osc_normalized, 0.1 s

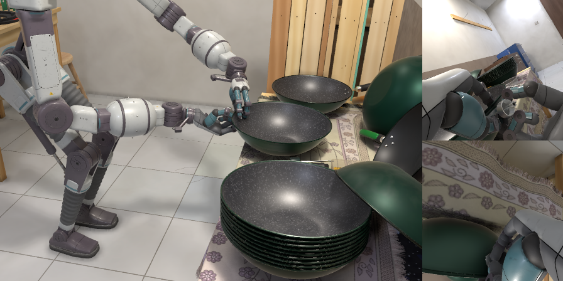R 665 81 636, 87 0 50, 46 40 -79, 0, tips 24 46 133, 28 68 135, 9 56 79. L 673 107 630, 18 -56 -81, -33 74 -59, 4, tips 26 -58 152, 31 -99 155, 2 -65 151. Base. Camera 923 -1478 1347, -20 87 -46, 97 23 2

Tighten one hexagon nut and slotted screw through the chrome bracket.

[0.000, 0.000, 0.000, 0.000, 0.000, 0.000, 1.00, 0.000, 0.000, 0.000, 0.000, 0.000, 0.000, 0.000, 0.000, 0.000, -0.004, -0.004, 0.001, 0.028, -0.004, 0.054, 1.00, 0.000, 0.000, 0.000, 0.000, 0.000, 0.000, 0.000, 0.000, 0.000, 0.000, 0.000, 0.000]
